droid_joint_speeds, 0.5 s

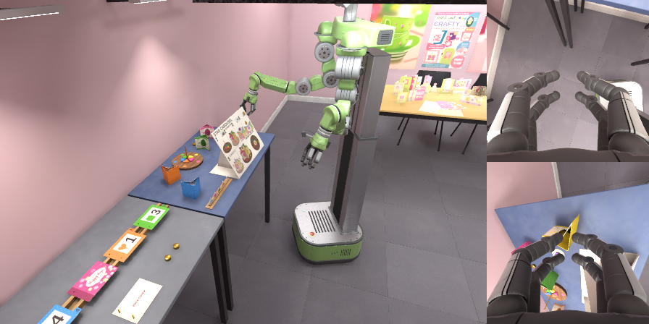R joints 16 -19 78 46 147 104 -18, 553 -330 173, 30 -9 -95, -82 49 -30, 12, tips 18 -14 147, 18 14 146, -18 14 146, -18 -14 146. L joints 62 -26 51 104 141 149 149, 320 463 233, 41 4 -91, -13 -99 -11, 25, tips 18 21 147, 18 -20 146, -18 -20 146, -18 20 146. Torso joints 840. Base. Camera 640 1578 952, -2 -85 -53, -100 5 -4

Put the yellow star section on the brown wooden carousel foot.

[-0.01, 0.36, -0.10, -0.41, -0.02, -0.02, -1.31, 0.90, 0.000, 0.000, 0.000, 0.000, 0.000, 0.000, 0.000, 0.000, 0.000, 0.000, 0.000, 0.000, 0.00, 0.00, 0.00, 0.00, 0.00, 0.00, 0.00, 0.80, 0.000, 0.000, 0.000, 0.000, 0.000, 0.000, 0.000, 0.000, 0.000, 0.000, 0.000, 0.000, 0.000, 0.000, 0.000, 0.000]
